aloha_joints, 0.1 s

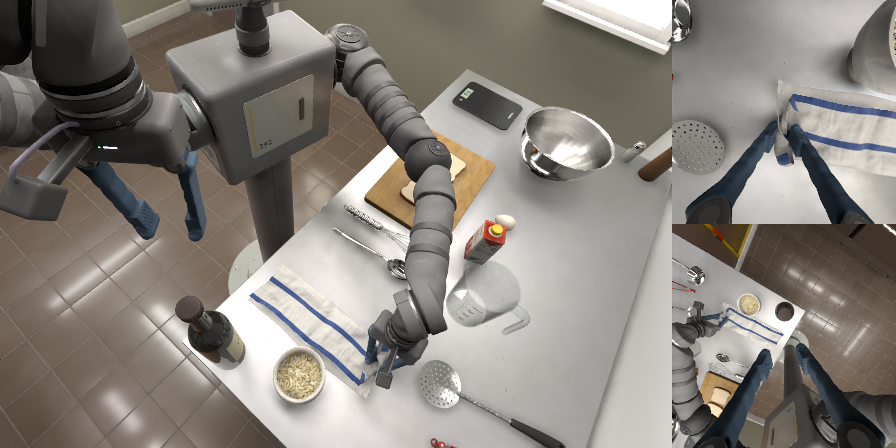R joints 168 47 -127 94 -104 148 -161, 365 -326 461, 4 -3 -100, -64 -77 0, 38. L joints 84 -6 -84 50 -125 99 -51, 622 -127 25, 4 -17 -98, -97 -23 0, 16. Camera 630 -335 815, -36 39 -85, 64 76 8
[1.471, -0.103, -1.465, 0.877, -2.185, 1.722, -0.897, 0.13, 2.931, 0.823, -2.221, 1.643, -1.818, 2.580, -2.811, 0.31]

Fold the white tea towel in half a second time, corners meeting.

[1.492, -0.100, -1.437, 0.893, -2.206, 1.769, -0.915, 0.13, 2.931, 0.822, -2.221, 1.643, -1.818, 2.580, -2.811, 0.31]
